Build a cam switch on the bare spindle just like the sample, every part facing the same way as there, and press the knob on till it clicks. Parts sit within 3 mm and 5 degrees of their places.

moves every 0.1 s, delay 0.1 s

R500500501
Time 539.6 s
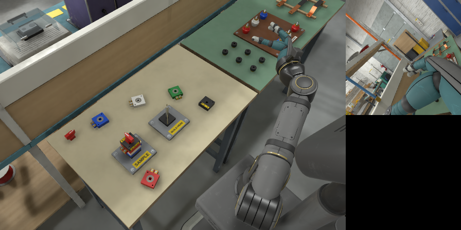C555 R570622412428492569568508573081t513490603i518589604m503590605e551647293

Rm500499500
Ri498500500m500484499
R500500502i496500500m500463488
Ri496500500m501453468
Ri497500500m502465463
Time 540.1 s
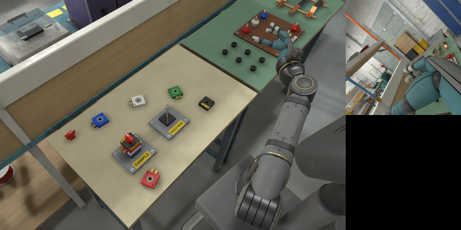C555 R570622412428492569568508573068t513490603i514589604m504552592e551647293

Rm501485473
hold
Rm500499494
hold
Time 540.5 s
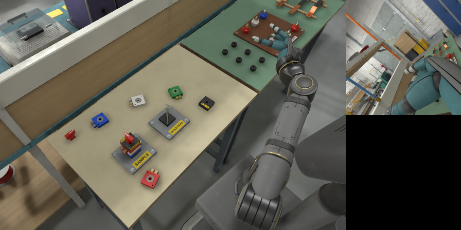C555 R570622412428492569568508573061t513490603i513589604m505537566e551647293

R495500502t500506501i500495501
R487499502499498499500t500511501i500490501
R470498502498495498500t500514503i500487503m500500498e495504499
R453497503497492497500t500502500i500497500m500500499e491506500
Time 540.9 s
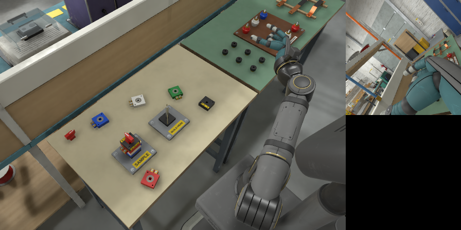C555 R567621412427492568568508573049t513497605i513581605m505536563e551647293

R439497504497490495500t500504500i500495500e491505501
R431498505497488494500t501518499i501481499m500500498e496501502
R428498505497486493500t500499499i500501499m500500501e500496504
R427498505496484493500t500495499e503492507
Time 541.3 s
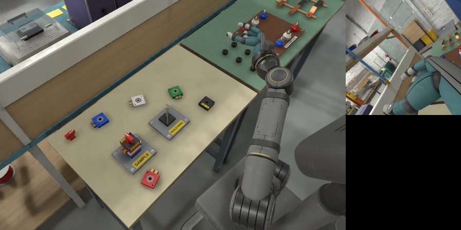C555 R546621413419499559559507581030t513509605i514567606m505536561e548649293

R427499506496483492500e504489511
R427501506496483492500e505485515
R428504506497482491500e505483518
R428507505498482491500e505481522
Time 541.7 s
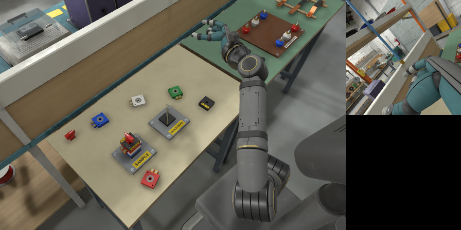C555 R520621414410510542543507590044t513501604i513578605m505536563e549646297

R429511506498481491500e505481526
R429516506498481491500e505481530
R432523506499480490500e506481535
R435531506500480490500e506481538
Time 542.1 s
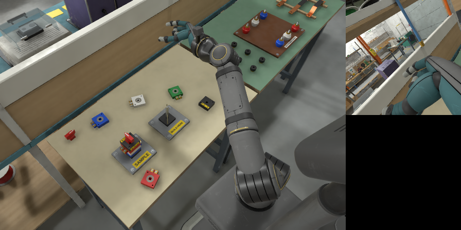C555 R494626415405521521522506597044t513500604i513578605m505536563e550639305

R440539506500480490500e506482542
R445545506501480490500e504485545
R451551505502480490500e499491545
R456555504502480490500e484502539
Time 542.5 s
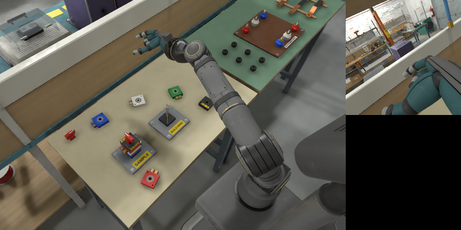C555 R473640416406534497499504600044t513500604i513578605m505536563e552633319

R461559504503480490500e471512533
R465563504503480490500e462521529
R469567505504481491500
R472569505504482491500
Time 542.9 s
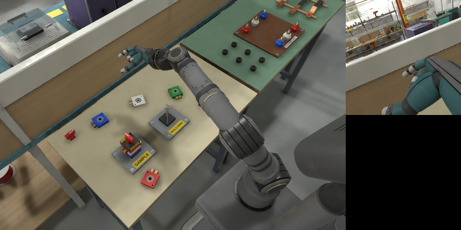C555 R459661416414545477475503597044t513500604i513578605m505536563e544636331

R474570504504483492500
R476570504504483492500
R478570503505484493500
R479570503505485494500
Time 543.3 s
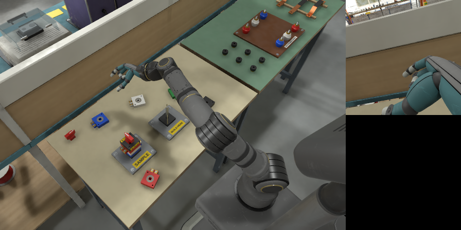C555 R449689417427556460453501588044t513500604i513578605m505536563e529650344

R480569501505486495500e474545521
R480568499504487495500
R482558496503490496500
R484544494503493497500
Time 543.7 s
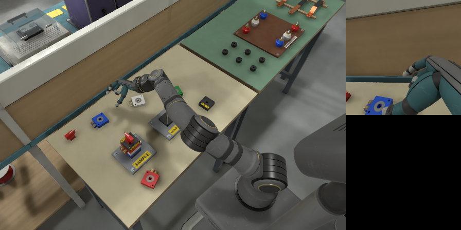C555 R443710417437562453441501580044t513500604i513578605m505536563e523662349

R489526495502496499500
R494512496
hold
hold
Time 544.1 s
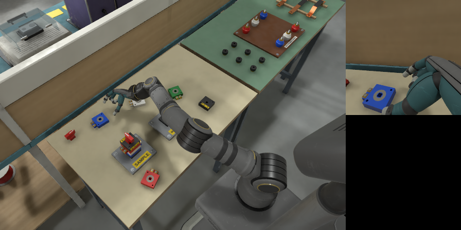C555 R439720415441564451437500577044t513500604i513578605m505536563e520670352

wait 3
R501499501
hold
hold
R501499501
hold
hold
R496506497
R490513493500499500500
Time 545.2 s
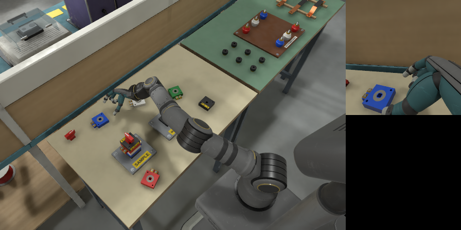C555 R439720415441564451437500577044t513500604i513578605m505536563e520670352

R481525486
R475532482500498499500
R478528483
R486518489
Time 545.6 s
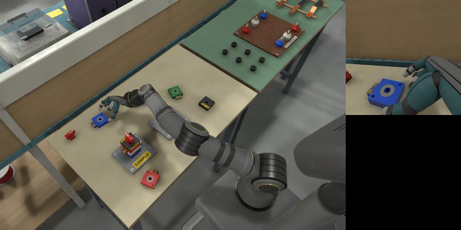C555 R431730410442565450435501576044t513500604i513578605m505536563e518677352

R494507495
R498502498
hold
hold
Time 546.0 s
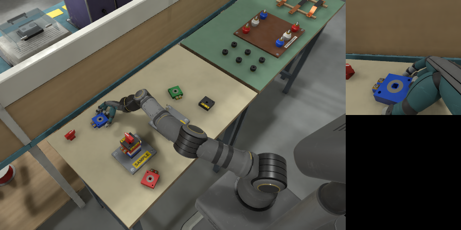C555 R429732408442565450435501576044t513500604i513578605m505536563e517678352

hold
Rt500506500i500493500
hold
Rt500506500i500493500
Rt500504500i500494500
Rt500504500i500494500
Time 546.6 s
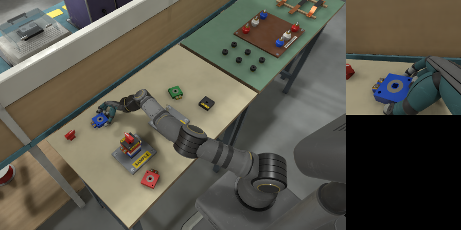C555 R429732408442565450435500576036t513506604i513571605m505536563e517678352

Rt500499500i500499500
Rt500506500i500493500m500500499
Rt501514499i501486499m501500497
Rt501520498i502481497
Rm500500497
R501496501t501521497i502480496m500500497
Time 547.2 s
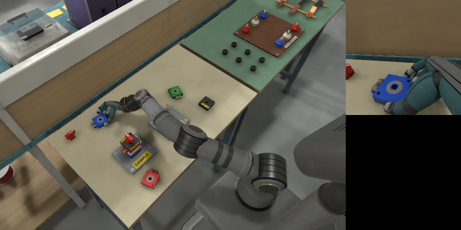C555 R429732408442565450435500576031t513508604i513567605m506536560e517678352

R501490501
R501478500t501521497m500500497
R500462500
R501448500
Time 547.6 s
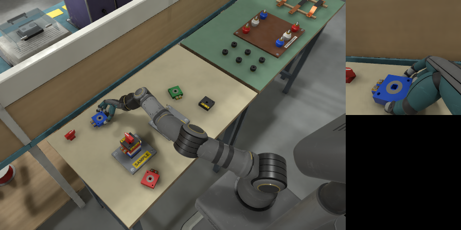C555 R429727408442565450435500576031t513508604i514567605m505537557e517677352

R501440501t502521497i501480496m500500498
R501439500
R501440500
R501447500m500501498
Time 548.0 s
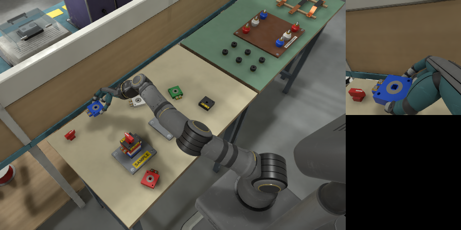C555 R429707408442565450435500576031t513508604i513567605m505537554e519669350

R501458501
R501473501
R501485501
hold
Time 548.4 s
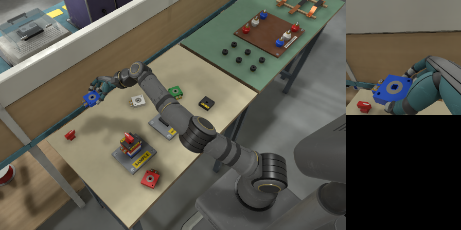C555 R430694408442565450435500576032t513508604i513567605m505538553e522664350

hold
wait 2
B500506501
B501517504
B502531506
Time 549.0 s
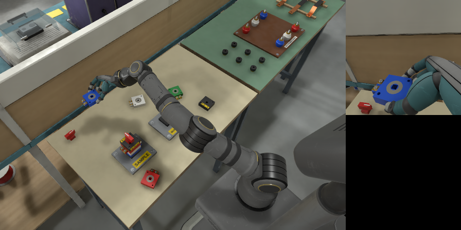C555 R429693408442565450435500576032t513508604i513567605m505538553e521664349

B503544509
B503554511
R499500499 B503562512
B503567513
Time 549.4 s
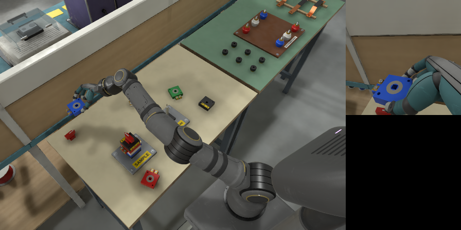C555 R415693395443565449433501574032t513508604i513567605m505538553e508664338

B503570514
B503570515
B503568514
B503563512
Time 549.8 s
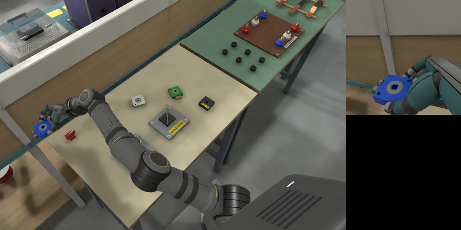C555 R388693368446565447430501572032t513508604i513567605m505538553e481664313

B503554511
B503544509
B502532507
B501519503
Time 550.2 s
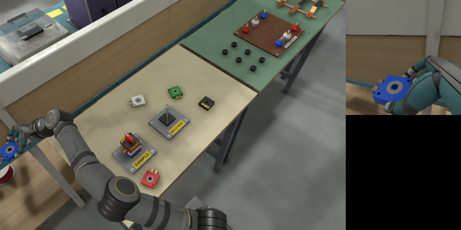C555 R371693351447565445428500570032t513508604i513567605m505538553e469664301

hold
hold
hold
hold
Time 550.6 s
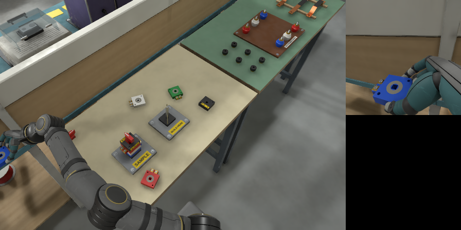C555 R368693347447565445428500569032t513508604i513567605m505538553e465664298

hold
hold
hold
R509499504500503500500
R519500509500508500500
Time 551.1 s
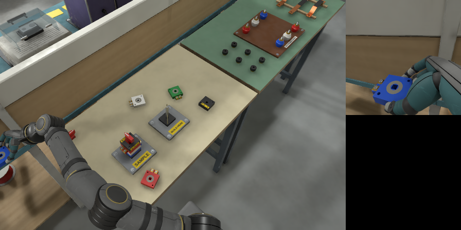C555 R368693347447565445428501569032t513508604i513567605m505538553e465664297

R537500516500517500500
R551501522500525500500
R560501524500531500500
R562502525500534500500
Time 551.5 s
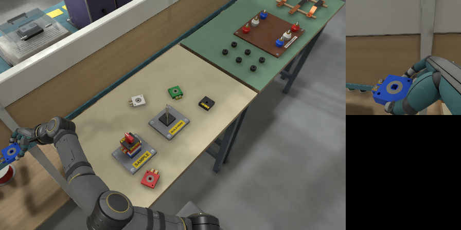C555 R380694353436564457444500583032t513508604i512567605m505538553e470654285

R559503524500535499500
R555503523500536499500
R552502521500536499500
R549502520500536500500
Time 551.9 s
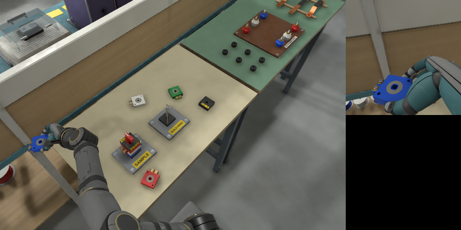C555 R398695360425564483478500598032t513508604i512567605m505538553e475649275

R548502520500536500500
R546502520500536500500e494521470
R544501520500536500500e479545466
R543500520501536500500e469566467
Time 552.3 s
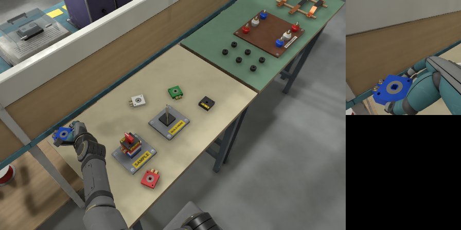C555 R415696368425565515520501598032t513508604i512567605m505538553e479649266

R542500519501536500500e470569478
R542500519501537499500e477557490
R542501520500537499500e482542502
R542501520500537500500e485528511
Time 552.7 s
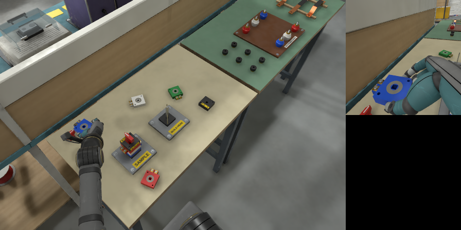C555 R430696375438564545559501581032t513508604i512567605m505538553e469669257

R542502521501536500500e486518518
R541501521501536500500e487510524
R541502522500536499500t500521497e488503529
R542502522500536499500e489497536
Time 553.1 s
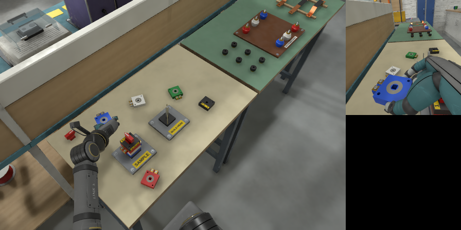C555 R448697383466564569590501544032t513508604i512567605m505538553e463677265

R543502522500536499500e491491541
R543501523500536500500e494488546
R545501524500536500500e497486552
R546501525500536500500e499491558
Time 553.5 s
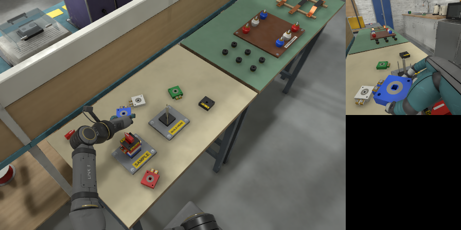C555 R462697389495565576600500507031t511508604i512567605m505538553e461674276

R549501527501535500500e501499562
R552502528500535500500
R556504530500534500500
R555507530500532500500
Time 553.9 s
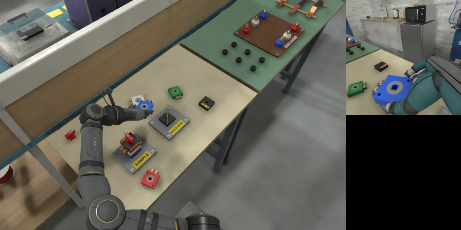C555 R479698398527564572593500464031t511508604i512567605m505538553e462673297

R543513524500526500500t503521497
R528518515500518500500
R512515507500509500500
R505507502500504500500
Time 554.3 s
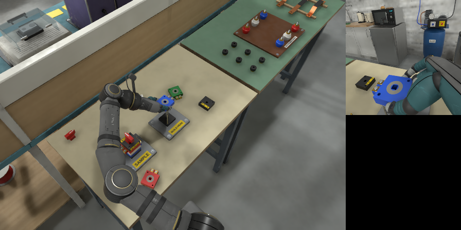C555 R497703406551564557575500434032t512508604i512567605m505538553e469679319

hold
hold
hold
R500501499502499499500
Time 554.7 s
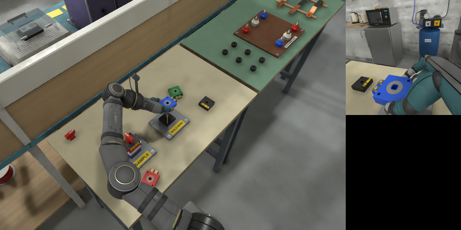C555 R497704406552564556574500432032t512508604i512567605m505538553e469679320

R499504499504499498500e496500493
R499505499504499498500e497497493
R499505500e499497497
R500505500e500498499
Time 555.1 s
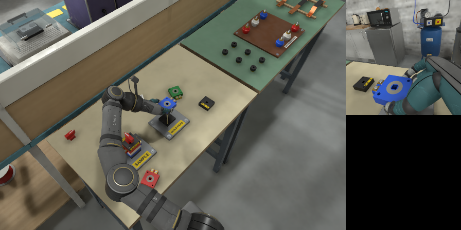C555 R497705406552561559574501433032t512508604i512567605m505538553e468679318

R500507500
R500508500
R500508500
R500510500
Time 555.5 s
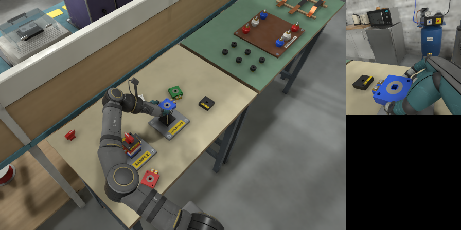C555 R497708406552561559574501433032t512508604i512567605m505538553e468680318

R501511500
R501513500
R501515500
R500518500
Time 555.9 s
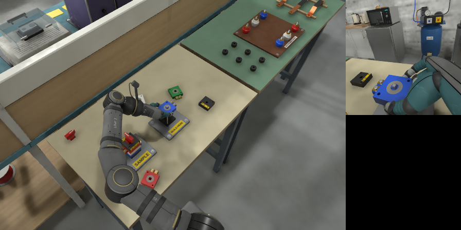C555 R497712406552561559574501433032t512508604i512567605m505538553e467681318

R500521500
R500522500
R500522500
R500520500
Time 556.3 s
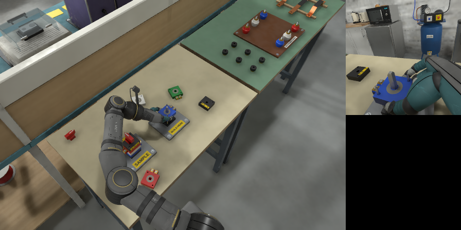C555 R497719406552561559574501433032t512508604i512567605m505538553e467684318

R500517500
R500512500
R500508501e501501503
Re501499502
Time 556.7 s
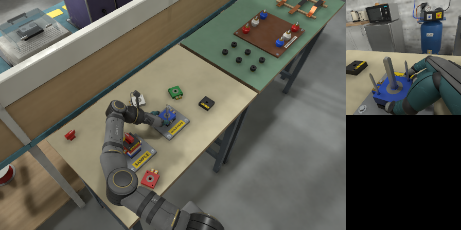C555 R497725406552561559574501433032t512508604i512567605m505538553e467687318

hold
R501500500
hold
hold
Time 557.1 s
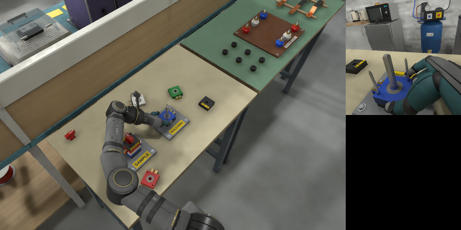C555 R497726406552561559574501433031t513508604i512567605m505538553e467687319

Rt501516499i502485498
R500499500t500505500i500495500
Rt500499500i500501500
Rt500499500i500501500
Rt500499500i500502500
R500498500t500498500i500502500
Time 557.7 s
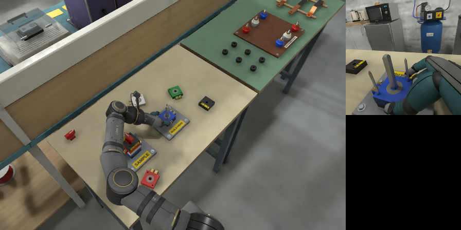C555 R497725406552561559574501433035t512506605i513569605m505538553e467687319

R498495498t501495500i500506500m500500501
R495489494t500493500i500509500m500499505
R488476486t500495500i500507500m500500505
R483461480t500498500m500500505
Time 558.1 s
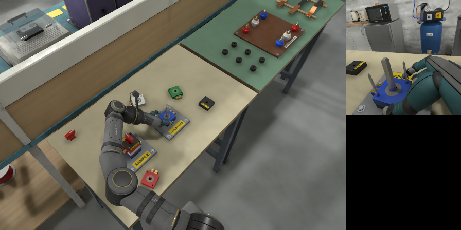C555 R496723405552561559574501433044t512501605i512577605m505537556e467686318

R485446482m500500505
R492436489e502470491
R498434497m500500503e507471500
R500437500e510473503
